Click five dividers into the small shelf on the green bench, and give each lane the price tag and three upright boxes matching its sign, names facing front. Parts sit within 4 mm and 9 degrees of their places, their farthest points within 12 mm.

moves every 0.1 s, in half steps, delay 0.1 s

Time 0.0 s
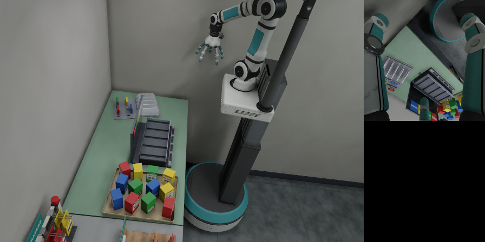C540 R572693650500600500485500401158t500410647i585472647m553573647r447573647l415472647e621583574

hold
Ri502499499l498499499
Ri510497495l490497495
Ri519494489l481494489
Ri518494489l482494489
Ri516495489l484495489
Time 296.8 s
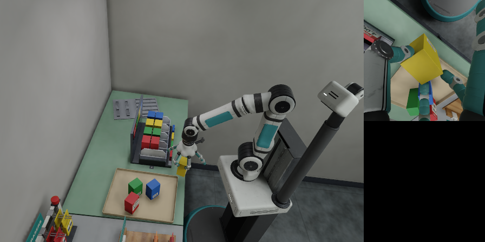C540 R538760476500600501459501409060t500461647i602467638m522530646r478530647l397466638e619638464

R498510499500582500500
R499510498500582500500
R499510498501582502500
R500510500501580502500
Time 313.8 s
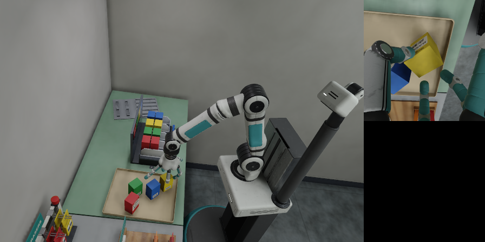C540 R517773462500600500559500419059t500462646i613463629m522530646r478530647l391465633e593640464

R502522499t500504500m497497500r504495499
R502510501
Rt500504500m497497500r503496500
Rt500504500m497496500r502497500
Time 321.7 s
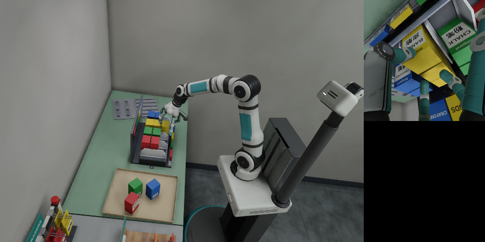C540 R511757551469595502405469504056t500464647i610465632m521529647r479529646l390464632e591645489

R496470457505480496500
R489484430511468495500l497499497
R484492407514454492500
R485492394516442491500
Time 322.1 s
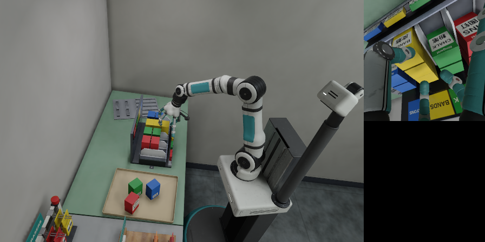C540 R510752541472596502405472486058t500463647i610465632m522530647r478530646l389464631e594642483

R488494389516432491500
R490498391516428489500
R493500392516426489500
R496500395514424490500
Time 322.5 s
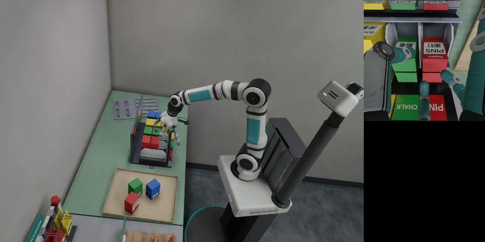C540 R507752517478598502423484439058t500463647i610465632m522530647r478530646l389464631e598640475

R501502398511424489500
R502504402511424489500
R504512403509424489500
R504518401507424490500
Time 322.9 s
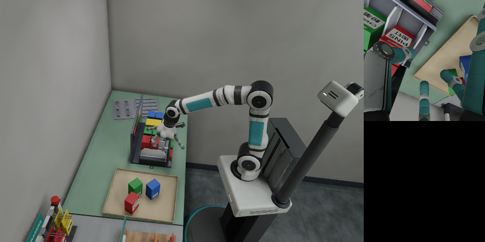C540 R507753496486599501467497406058t500463647i610465632m522530647r478530646l389464631e600639470

R501522400507424490500
R497526399506424490500
R489532399504426491500
R482534399502430491500
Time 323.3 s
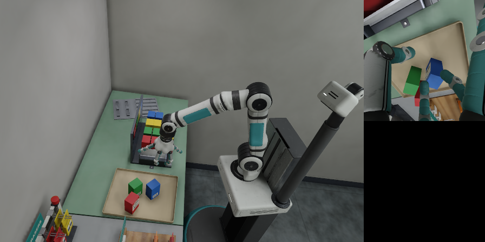C540 R506759471494600501530503405058t500463647i610465632m522530647r478530646l389464631e595640466

R478536400500436492500
R479534408500444494500
R483532430499458496500
R489526453499474496500
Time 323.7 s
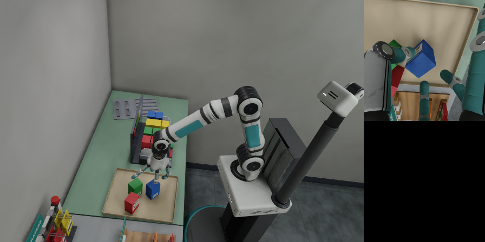C540 R502766453499600501563501423058t500463647i610465632m522530647r478530646l389464631e586642462

R496514478498488499500
R500502494498496501500
hold
hold
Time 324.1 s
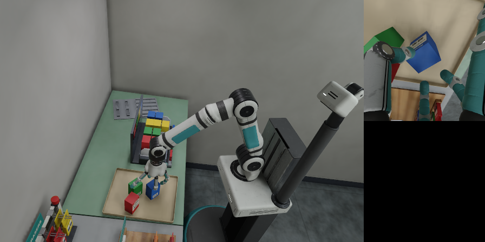C540 R501768449500600500570500429058t500463647i610465632m522530647r478530646l389464631e582644460

hold
hold
R501498504
R500498506
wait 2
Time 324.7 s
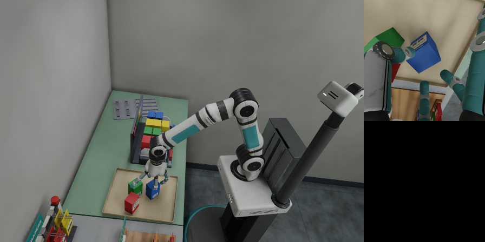C540 R501768449500600500570500428058t500463647i610465632m522530647r478530646l389464631e582644460

hold
R503516497
R503534495
R501540498
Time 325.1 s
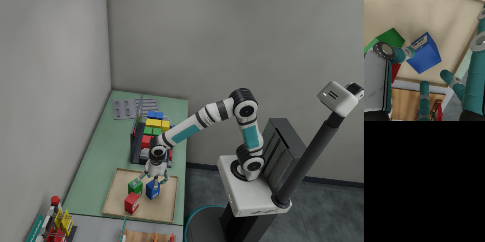C540 R501770449500600500570500428058t500463647i610465632m522530647r478530646l389464631e581644460

R502534501t500502500m499498500r501499500l498500498
R502522501t500505500m497496500r503496500
R502510501t500505500m497496500
Rt500505500m497496500r503496500
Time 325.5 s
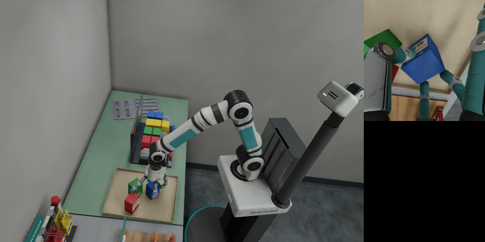C540 R501777448500600500570500428055t500465647i610465632m521529647r479529646l390464631e577647459

Rt500501500m497496500r503496500
Rt500502499i503499497m499499499r501499499
Rt500504498i501499499m498498499r501498499l500500499
Rt500506498i500499500m498498499l501500501
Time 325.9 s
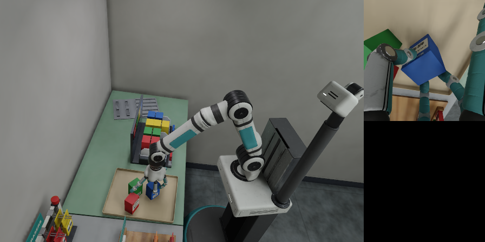C540 R501777448500600500570500428049t500467647i610465632m519526647r481526647l390464632e576647459

Rt500505499i499500501m498497499l501500501
Rt500504499l501500501
hold
R503494503t500505499m498495499r502496499
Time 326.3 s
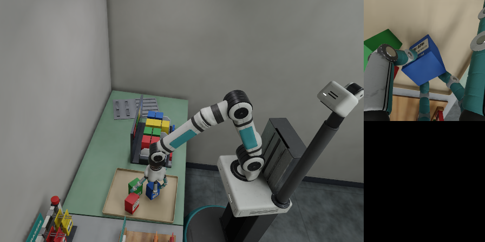C540 R501777448500600500570500428049t500468647i609465633m519527647r481527647l390464632e577647459

R503474503t500508497i497501502m496493497r504494498l503501503
R505450509500502500500t500510496i495502504m496492497r505493497l506502505
R509426526500508500500i494502505m495492497r505493497l507502505
R517414547500516500500i494502505l506502504
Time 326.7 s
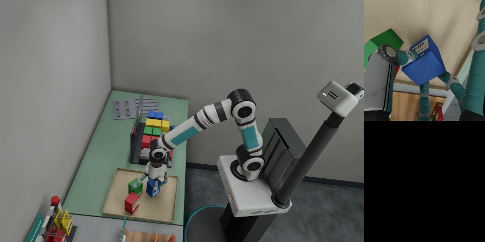C540 R502770450500600500569500428047t500469647i605466636m518526647r482526646l394466636e580645460

R526420570499528502500i494502504l505502504
R532436586499540502500i497501502l506502504
R536450598499546502500
R535460602501550504500i497501502m496492497l502501501
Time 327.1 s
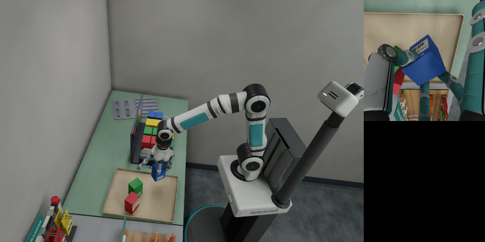C540 R507755465498600499550500414046t500469647i599468640m518525647r482526646l401468641e594640464

R535466604501554504500l502501501
R533468605499558504500r504493498l503501501
R528468607497560505500
R526468607497562505500l504501502
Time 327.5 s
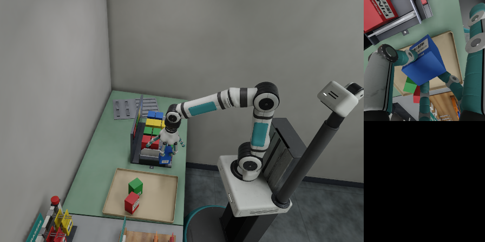C540 R514748487494600500512500401046t500469647i597469642m518525647r482526646l406469643e605638467

R522468608497562503500r503493497l505501502
R518466609497564503500
R514464608497566505500
R514464608495566505500
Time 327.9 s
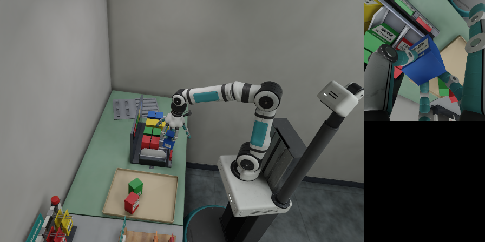C540 R518741509491600500466496406046t500469647i596469642m518525647r482525646l411471645e608638468

R509464607495564505500
R507464608493562504500
R503464607493562504500
R501466608493560504500
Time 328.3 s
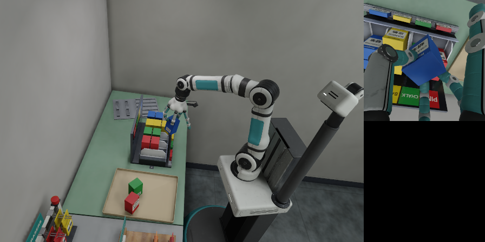C540 R520733532487599500427490432046t500469647i596469642m518525647r482525646l411471645e605638472

R499474608493558506500
R496484611493556506500
R494504605493552504500
R491528596493548504500
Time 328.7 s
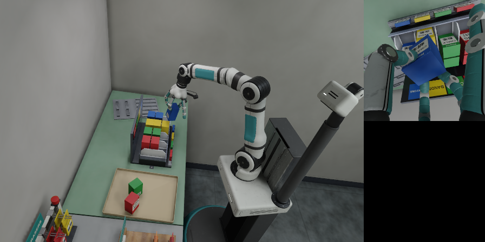C540 R519729556483599500406484469046t500469647i596469642m518525647r482525646l411471645e598641482

R493560572495542504500
R496578547497536503500
R498574521497526503500
R500554508499516502500
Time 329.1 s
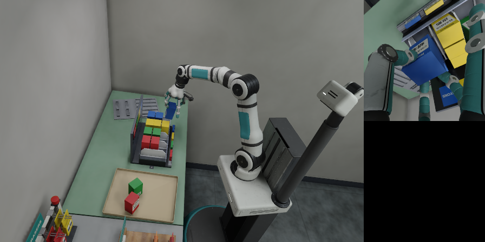C540 R517742570481598501402481499046t500469647i596469642m518525647r482525646l411471645e591646494

R501528502501508502500
hold
R501498498500500500500
hold
R501500498
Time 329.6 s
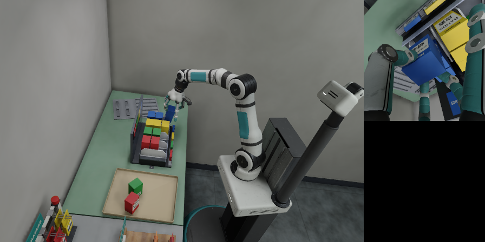C540 R517748571481598501402481504046t500469647i596469642m518525647r482525646l411471645e589648497

R497514497t500507498m498494498r502495499
R493530496t500506498i500500499m498495498r501496499l498500499
R491540496501502502500t500505498i502499499m499495498l496499498
R493542496m499496499r500496499l494498497
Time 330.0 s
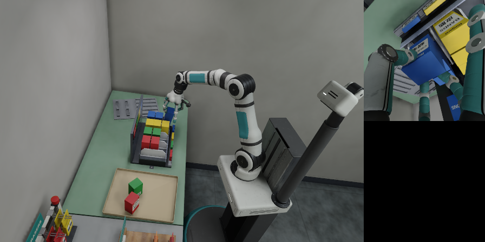C540 R516752570481598501402481504047t500468647i596469642m518525647r482526647l410471645e588649498

R497538497t500504499r500497499l493498497
R499536498i506498496m499497499l493498496
R502530499i507498495l494498497
R502522499i507498495r500498499l495498497
